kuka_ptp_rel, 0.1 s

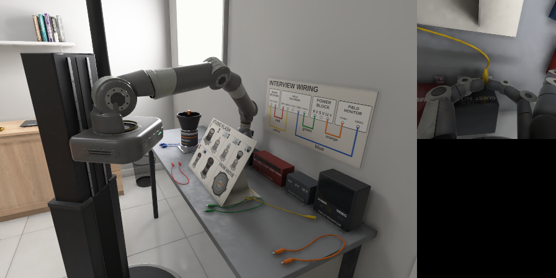R joints -39 76 28 57 -43 64 -79, 456 577 40, -12 4 -99, -57 82 10, 4, tips 0 -17 159, 30 125 157, 0 10 161, -30 125 157. Torso joints 874. Base. Camera 463 -691 579, -14 93 -33, 99 15 1

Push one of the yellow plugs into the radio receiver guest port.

PTP_REL {A1 -0.11, A2 0.32, A3 -0.03, A4 -0.78, A5 -0.04, A6 0.46, A7 -0.42}
GRIP(0.0)
